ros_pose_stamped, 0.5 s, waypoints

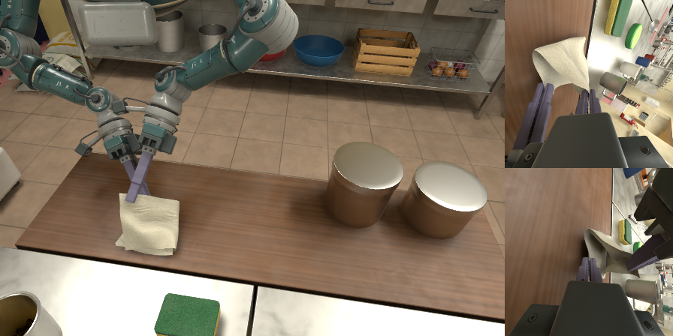R 353 91 879, 60 53 -60, 71 0 70, 2. L 402 97 945, 76 -20 -61, 64 27 72, 2. Camera 776 370 1432, -70 -9 -70, -15 99 3
right_pose: {position: {x: 0.3533, y: 0.0908, z: 0.8791}, orientation: {x: 0.555, y: 0.703, z: 0.438, w: 0.079}}
right_gripper: {position: 0.0024}
left_pose: {position: {x: 0.4023, y: 0.0970, z: 0.9449}, orientation: {x: 0.576, y: 0.690, z: 0.188, w: 0.397}}
left_gripper: {position: 0.0025}

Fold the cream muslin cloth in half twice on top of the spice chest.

right_pose: {position: {x: 0.3552, y: 0.0914, z: 0.8811}, orientation: {x: 0.554, y: 0.703, z: 0.438, w: 0.080}}
right_gripper: {position: 0.0304}
left_pose: {position: {x: 0.4005, y: 0.0969, z: 0.9443}, orientation: {x: 0.576, y: 0.690, z: 0.188, w: 0.396}}
left_gripper: {position: 0.0000}
